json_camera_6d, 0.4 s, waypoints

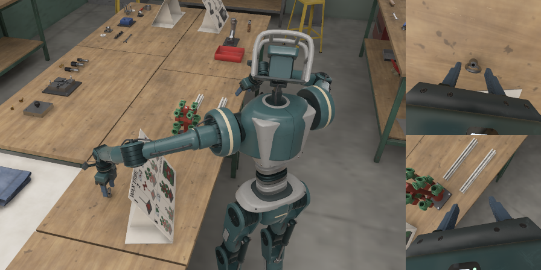R 204 -220 1972, -34 38 86, 82 -33 47, 69. L -420 242 1742, -1 80 60, 27 -57 78, 54. Base. Camera 1283, 1 -80 -60
{"right": {"position": [0.204, -0.220, 1.972], "rotation": [-0.467, -0.861, 0.200, 0.816, -0.333, 0.472], "gripper": 0.069}, "left": {"position": [-0.420, 0.242, 1.742], "rotation": [-0.964, -0.166, 0.207, 0.265, -0.572, 0.776], "gripper": 0.054}, "base": [0.000, 0.000, 0.000]}

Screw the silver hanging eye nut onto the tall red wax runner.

{"right": {"position": [0.204, -0.220, 1.972], "rotation": [-0.467, -0.861, 0.200, 0.816, -0.333, 0.472], "gripper": 0.069}, "left": {"position": [-0.420, 0.252, 1.750], "rotation": [-0.964, -0.168, 0.206, 0.266, -0.572, 0.776], "gripper": 0.054}, "base": [0.000, 0.000, 0.000]}
